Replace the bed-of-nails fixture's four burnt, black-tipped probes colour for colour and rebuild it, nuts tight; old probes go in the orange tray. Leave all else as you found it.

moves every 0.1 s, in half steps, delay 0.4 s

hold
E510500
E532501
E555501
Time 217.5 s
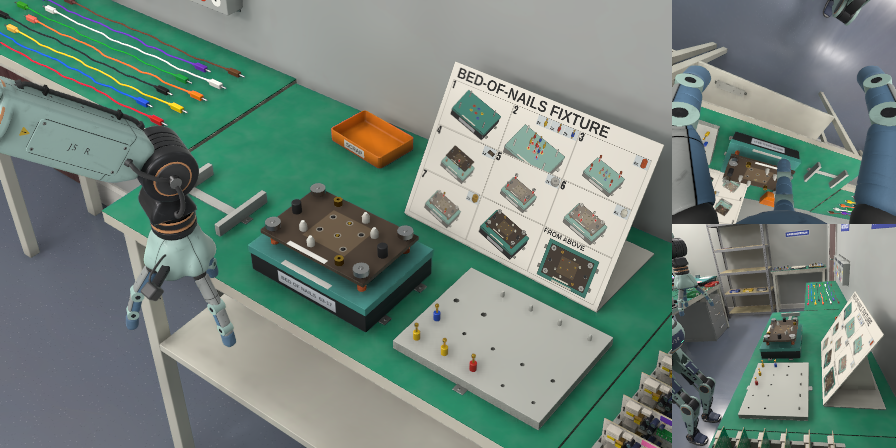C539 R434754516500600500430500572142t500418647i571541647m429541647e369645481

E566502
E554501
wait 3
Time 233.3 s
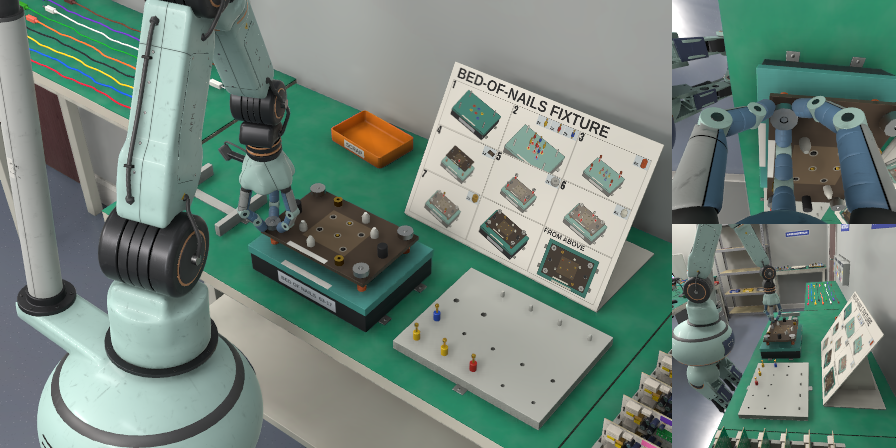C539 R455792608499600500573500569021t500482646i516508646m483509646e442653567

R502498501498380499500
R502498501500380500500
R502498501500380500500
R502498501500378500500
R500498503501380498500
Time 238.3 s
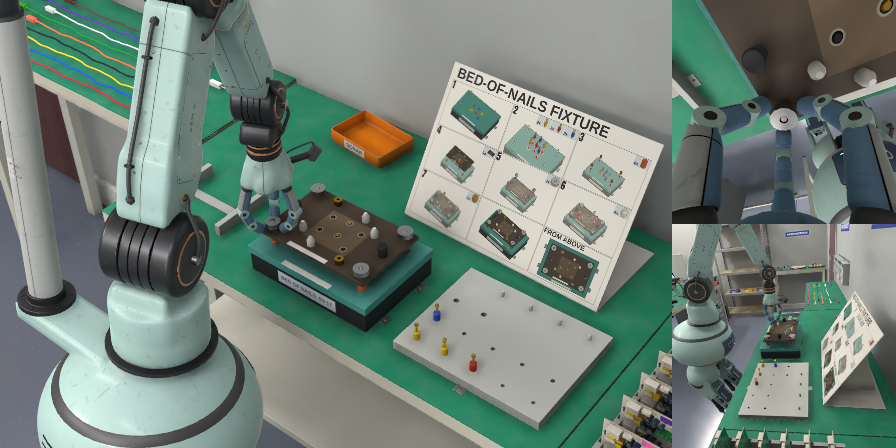C539 R455792608500600500491500400032t500476647i520512646m479512647e442653567

R500500500500496500500t500505500i496498501m505497500
R500500500500486500500t500503500i495497500m501500500
R500500500500446500500t500500499i495497499m501500499
R500500500500404500500t500505497i494496496m508496496
R500500500500384500500t500510495i489492493m514492493
R499500502500380500500t500515494i485489491m518490491
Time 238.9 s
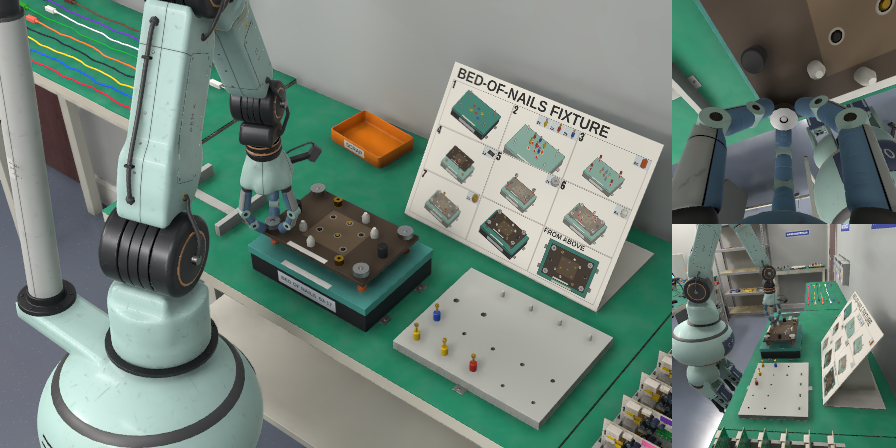C539 R455792608500600500493500400024t500480647i518510647m482510648e442653567

R499498502500378500500i485489491
R500498500500378500500i485488491
R500500500500380500500m516489491
R500498500500378500500m515489491
R500498500498378499500
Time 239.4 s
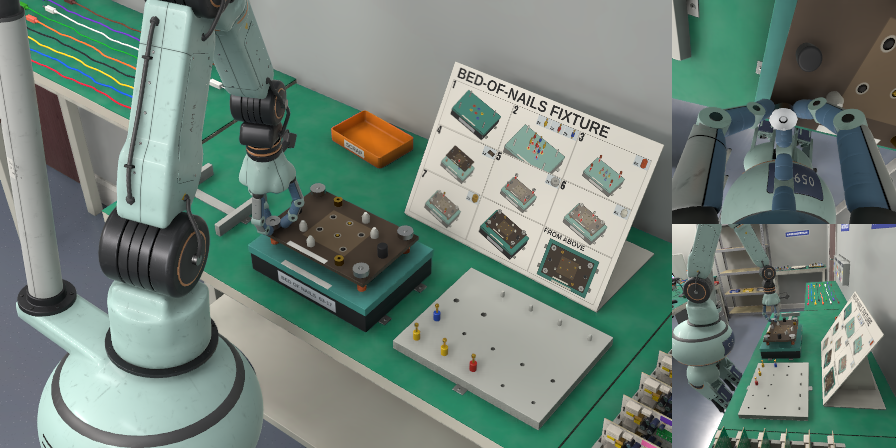C539 R455792608500600500583500444021t500482646i515511646m484510646e442653567

R500500500498378499500
R500500500500380500500
R500498500500380500500
R500498500500380500500
R500500500500380500500i486487491
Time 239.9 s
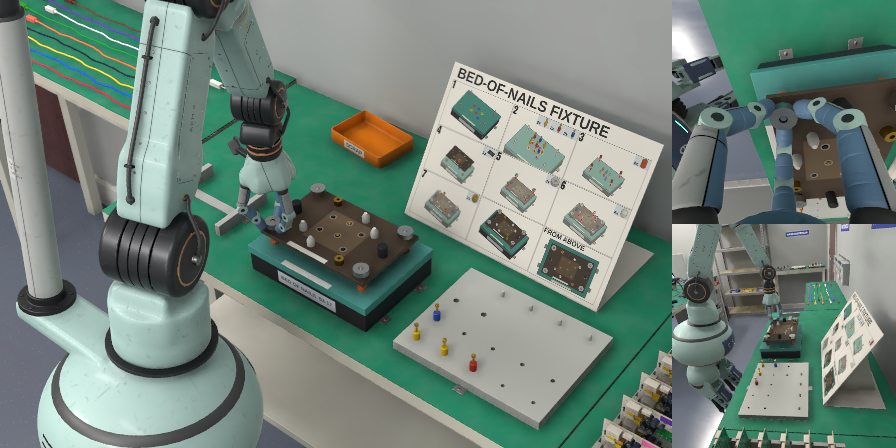C539 R455792608500600500586500551021t500481647i515510646m484509646e442653567

R500500500500380500500
R500498500500378500500
R500498500500380500500
R501500498500378500500
R501500498500380500500
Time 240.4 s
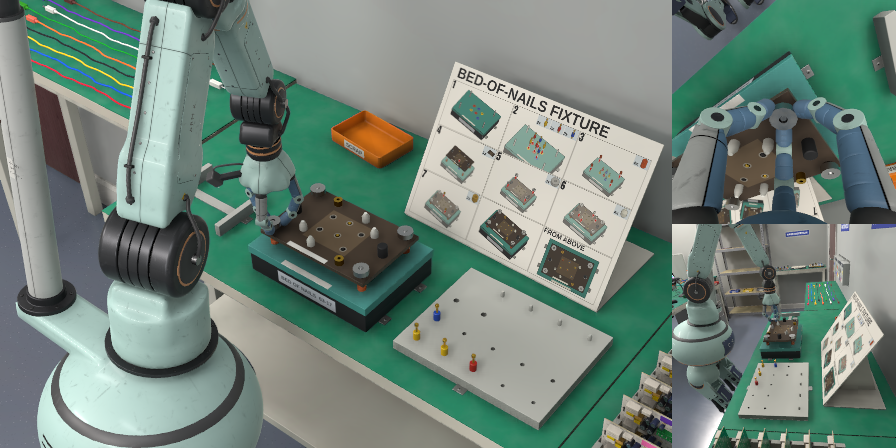C539 R455792608500600500503500600021t500481647i516510646m484509646e442653567

R500498500500378500500
R500498500501380498500
R502500501501380498500i486487491m514489492
R502500501498380499500
R502498501498378499500
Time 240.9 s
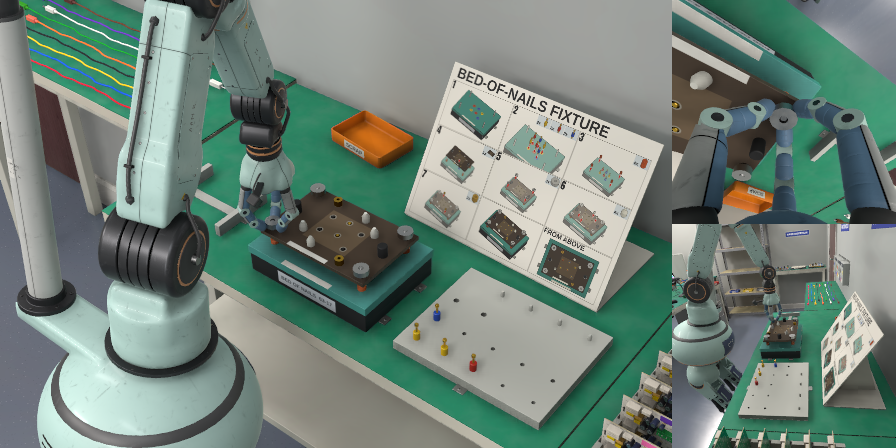C539 R455792608499600500406500535021t500481647i516510646m484509646e442653567

R502498501500378500500
R502500501500388500500
R502500501500428500500
hold
hold
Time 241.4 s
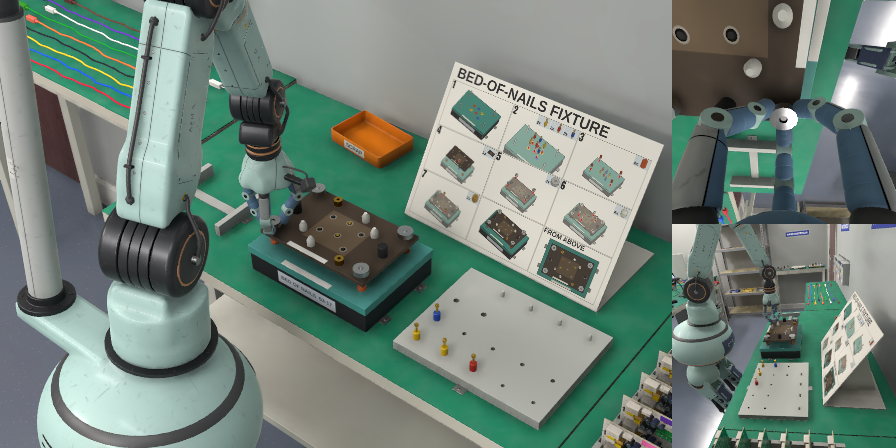C539 R455792608500600500420500440021t500481647i516510646m484509646e442653567

hold
R502500501500506500500t500507497i493493496m507494496
R502500501500518500500t500501500i499500500m501500500
R502500501500556500500t500498500i502501500m498501500
R500500500500598500500t500496500i503502500m496501500
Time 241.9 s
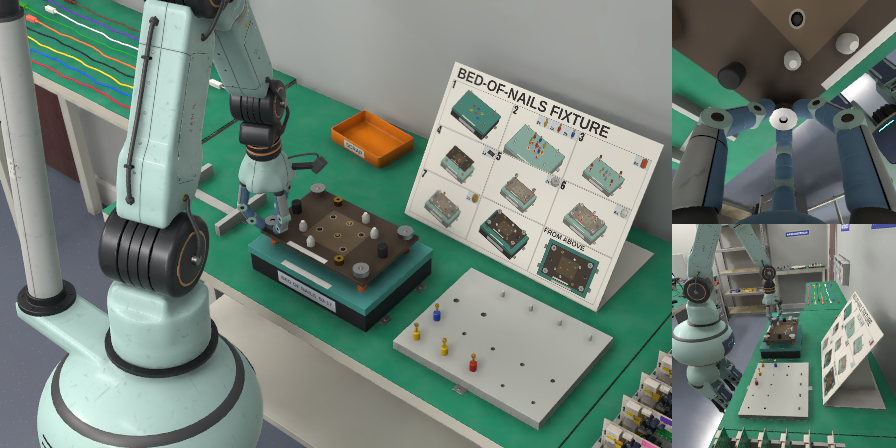C539 R455792608500600500453500412021t500481647i516510646m484509646e442653567

R500500500500616500500t500495500i503502500m496501500
R500500500500620500500
R500500500500620500500i502501500
R500502500500620500500
R500500500500620500500
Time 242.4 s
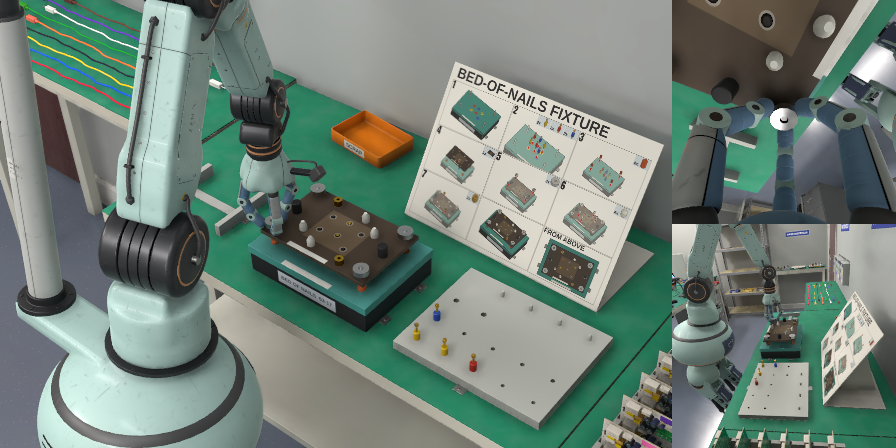C539 R455792608500600500415500447027t500478647i518511647m481511647e442653567

R500500500500620500500
R500500500500620500500
R500500500500620500500
R500500500500618500500
R500500500502620501500
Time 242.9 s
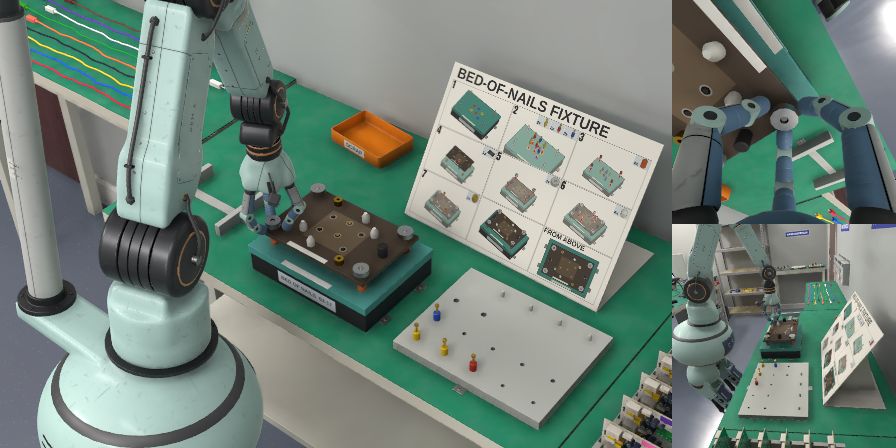C539 R455792608500600500415500553032t500475647i520513647m480512647e442653567

R500500500502620501500
R500500500500620500500
R500500500500618500500
R500500500500620500500
R500500500500620500500
